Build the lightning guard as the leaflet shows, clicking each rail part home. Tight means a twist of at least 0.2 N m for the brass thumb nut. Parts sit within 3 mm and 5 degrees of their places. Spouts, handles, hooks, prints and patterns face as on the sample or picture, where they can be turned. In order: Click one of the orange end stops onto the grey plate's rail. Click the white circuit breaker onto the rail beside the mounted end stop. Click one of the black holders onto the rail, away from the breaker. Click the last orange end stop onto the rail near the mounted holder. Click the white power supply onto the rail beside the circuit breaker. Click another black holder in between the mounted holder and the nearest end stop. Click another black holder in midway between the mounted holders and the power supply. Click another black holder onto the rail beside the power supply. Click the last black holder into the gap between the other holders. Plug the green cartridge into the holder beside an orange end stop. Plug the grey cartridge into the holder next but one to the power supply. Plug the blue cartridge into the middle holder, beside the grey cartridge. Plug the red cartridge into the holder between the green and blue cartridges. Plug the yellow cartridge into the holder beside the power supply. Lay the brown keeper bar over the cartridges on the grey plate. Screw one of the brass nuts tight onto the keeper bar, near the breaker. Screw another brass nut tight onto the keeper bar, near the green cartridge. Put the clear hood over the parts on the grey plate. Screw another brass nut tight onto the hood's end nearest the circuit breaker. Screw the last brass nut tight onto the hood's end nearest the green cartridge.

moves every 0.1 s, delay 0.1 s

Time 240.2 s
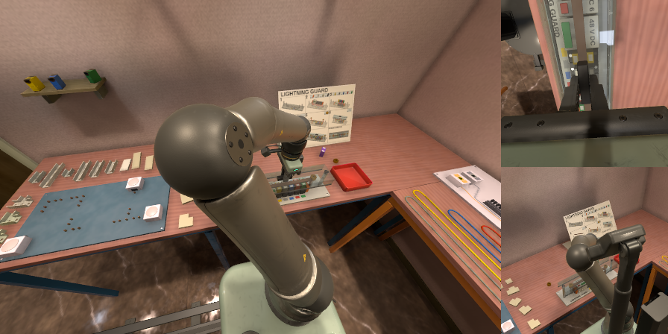C548 R531632353500600501479499598013e486532285 E488549

R500502500
hold
hold
R500501500500500500511
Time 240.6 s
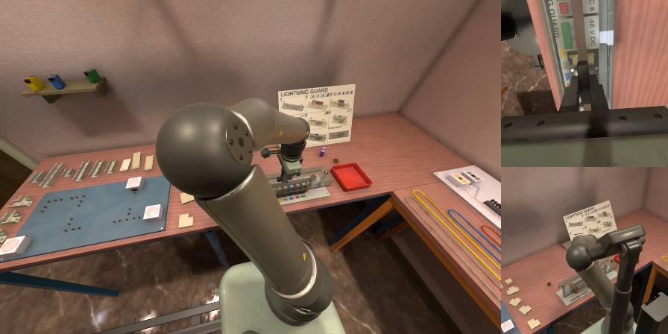C548 R531633353500600501479499598013e486532286 E488549

hold
hold
hold
R500495500
R500486500
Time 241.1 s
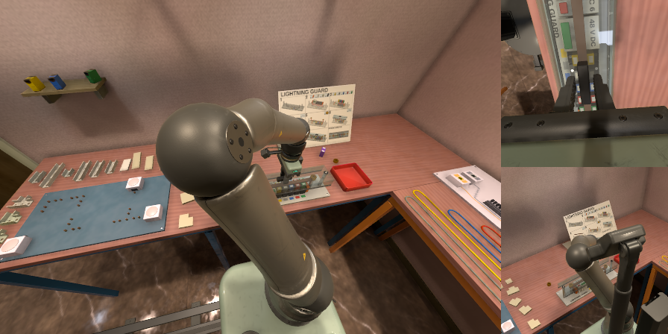C548 R531633353500600501479499598024e486532286 E488549

R500479500500496500500
R500476500500490500500
R498478501499485500500
R495485502499483500500
